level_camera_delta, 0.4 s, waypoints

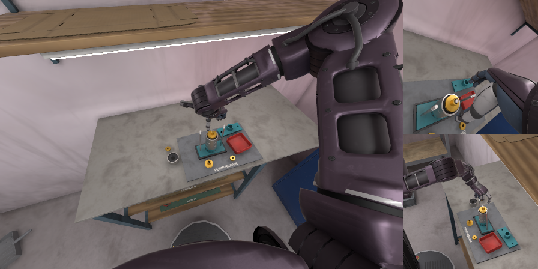R 44 401 383, 0 100 0, 50 0 87, 67, tips 12 0 105, 20 79 105, 5 79 105, -8 34 55, -18 33 50. Base. Head -7 52. Camera 1522, 0 78 62, 100 0 0

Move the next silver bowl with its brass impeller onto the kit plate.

R503540503499450500501t500499500i500500500m500501500r500500500l500500500 B500500500
